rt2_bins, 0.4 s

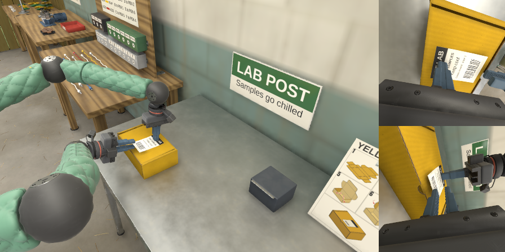R 783 124 111, 94 20 -26, 26 6 96, 15. L 890 149 93, -13 -3 -99, -97 -21 14, 0. Base. Camera 697 -720 787, 30 75 -59, 93 -38 -1

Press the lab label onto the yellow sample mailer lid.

0 81 99 165 128 129 128 136 101 122 131 131 115 128 255 128 128 128
